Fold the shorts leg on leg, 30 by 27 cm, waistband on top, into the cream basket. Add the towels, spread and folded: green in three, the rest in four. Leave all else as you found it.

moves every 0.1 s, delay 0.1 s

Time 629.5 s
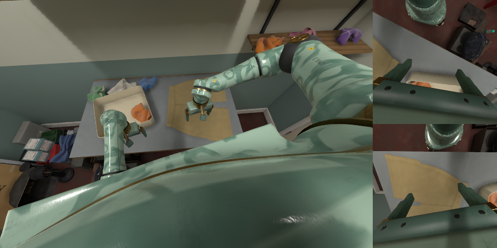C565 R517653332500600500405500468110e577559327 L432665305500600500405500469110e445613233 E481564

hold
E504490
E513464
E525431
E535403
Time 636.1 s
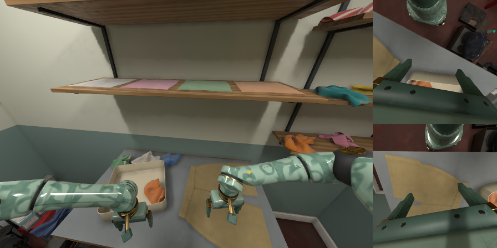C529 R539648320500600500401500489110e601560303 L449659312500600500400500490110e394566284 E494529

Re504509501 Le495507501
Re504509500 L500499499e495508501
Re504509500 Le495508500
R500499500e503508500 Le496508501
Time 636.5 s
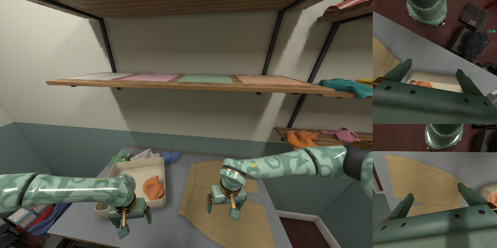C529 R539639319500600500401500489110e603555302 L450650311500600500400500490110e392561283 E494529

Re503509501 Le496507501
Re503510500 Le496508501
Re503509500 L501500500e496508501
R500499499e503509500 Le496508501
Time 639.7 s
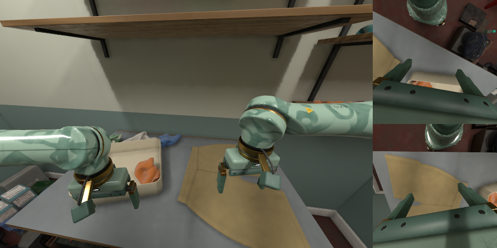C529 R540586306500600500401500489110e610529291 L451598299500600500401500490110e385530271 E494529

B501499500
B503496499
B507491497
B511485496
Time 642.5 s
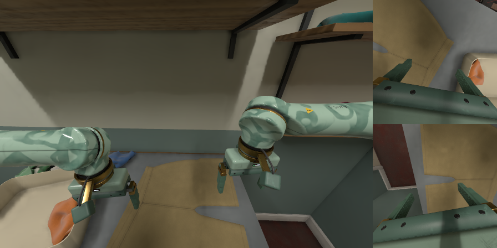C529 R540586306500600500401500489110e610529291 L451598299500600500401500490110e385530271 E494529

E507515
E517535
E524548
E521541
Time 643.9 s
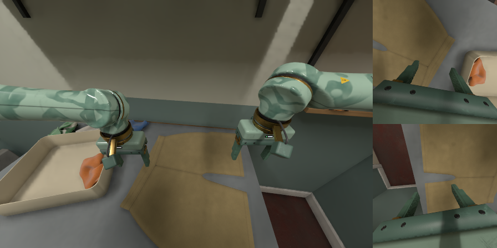C541 R548584306500600502400500499080e616526281 L459595307500600502400500500077e391527285 E500540

R513522542507501500500 L505517537507501499500
R512522542507501499500 L505517538507502499500
R512522542508501499500 L505516538507502500500
R513523542508501500500 L505516538508501500500
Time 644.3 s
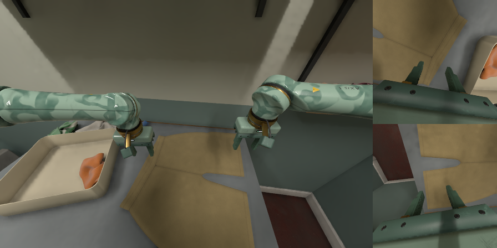C541 R554594325500599510400500501055e616531283 L461603324500599510400500503055e395533290 E500540

R513522542508501500500 L505516538508501499500
R512522542507501500500 L505516538508502499500
R512522542507501500500 L505516538507502499500
R512522542508501499500 L505516538507501499500
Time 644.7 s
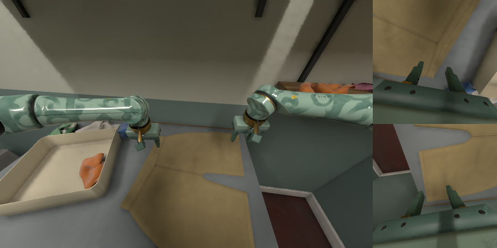C541 R559604343501598520400500503055e613537287 L463610341501598520400500505055e400540295 E500540

R513521542508501499500 L505516538508501500500
R512521542508501500500 L505516537508502500500
R512521542508501500500 L505516537508502499500
R512521542508501500500 L505516538508501499500
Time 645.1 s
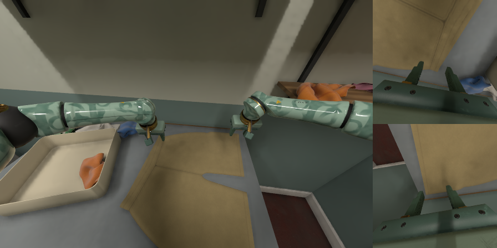C541 R565614361502595530400500505055e608544291 L465618357502596530400500507055e408547298 E500540

R512521543508501500500 L505516538507501499500
R511520540507501500500 L505515536507502500500
R508515531506500500500 L504511528506501500500
R505509521505500500500 L502507519505501499500
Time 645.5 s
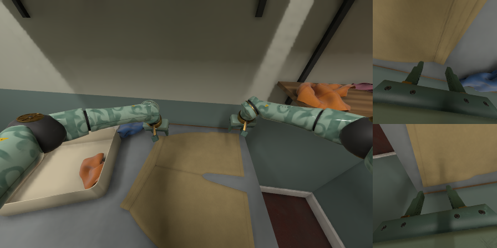C541 R570624379502592538400500506055e599553296 L468625373503592538400500510055e417555301 E500540

R503504510 L501502509
L500500502
hold
hold
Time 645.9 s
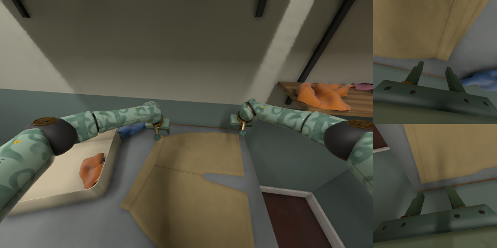C541 R572627385502591542400500506055e596556298 L468627378505591542401500511055e420558302 E500540

hold
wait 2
R500498500 L500498500
hold
hold
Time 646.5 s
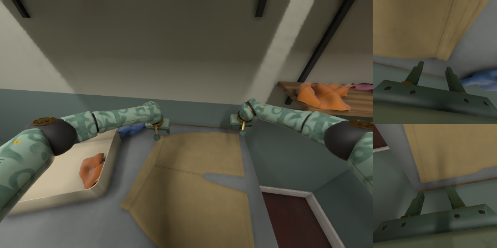C541 R572627385502591542400500506055e596556298 L468627379505591542401500510055e420558302 E500540

hold
R499505500 L501505500
R498510502 L501511502
R497516504500500499500 L502516504500499501500
R497518505 L502518505
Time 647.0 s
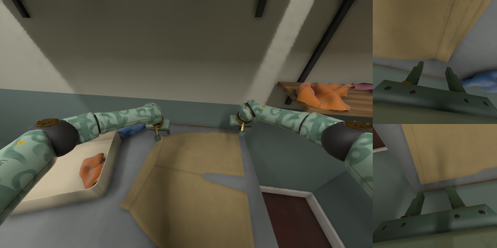C541 R571629386502591542400500506055e594557298 L468629379505591542401500510055e421559302 E500540

R498516504 L502516504
R499510502 L501510502
R499504501 L500504500
R500500500 L500501500
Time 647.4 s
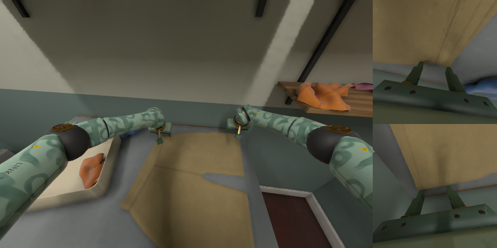C541 R570636387503591542400500506055e589562299 L469636381504591542400499510055e426564302 E500540

hold
hold
hold
R500501499 L500500499
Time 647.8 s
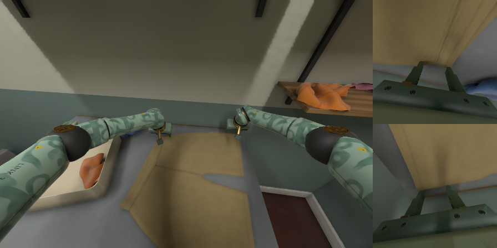C541 R570636388503591542400500506055e589562299 L469636381504591542400499510055e426564302 E500540

R500502499 L500502499
R500503500 L500503499
R500503500 L500503500
R500503499 L500503500
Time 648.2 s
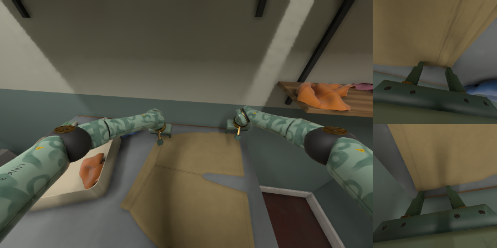C541 R570637388503591542400500506055e588563300 L469637381504591542400499510055e426564302 E500540

R499502499 L500503499
R500502500 L499503499
R500502500 L499503500
R500503499 L500503500
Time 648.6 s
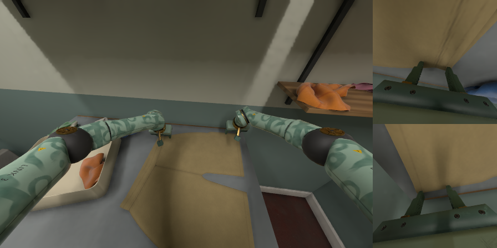C541 R570639388503591542400501506055e588564300 L469639381504591542400499510055e427565302 E500540

R500503499 L500502499
R500502500 L500502499
R500502500 L500503499
R500503499 L500504499
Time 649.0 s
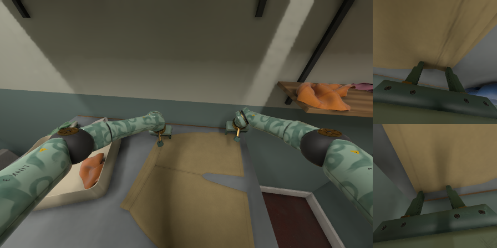C541 R570640388503591542400500506055e587564300 L469640381504591542400499510055e427566302 E500540

R500503499
R500502500
hold
hold
R500502500
hold
R500503500
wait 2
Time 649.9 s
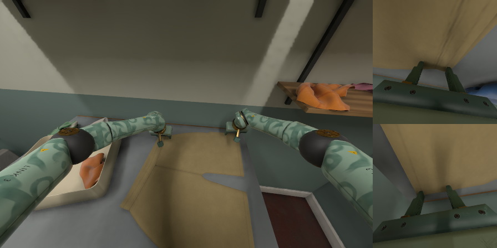C541 R570641388503591542400500506055e586565300 L469640382503590543400499510055e428566302 E500540

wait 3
R500503500500500500490 L501503499499500499490
R499503500500500500490 L501503499499500499490
R497503500500500500490 L503503499499500499490
R496503500500500500490 L505503499499500500490
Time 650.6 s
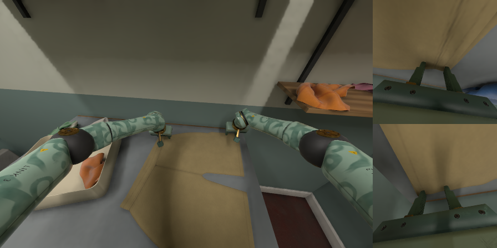C541 R570641388503590542400500506041e587565300 L469640381503590543400499510036e428566302 E500540

R495503500500500500490 L507503499500500500490
R495503500500500500490 L507503499500500499490
R494503500499500500490 L507503499499500499490
R494503500499500500490 L507503499499500499490
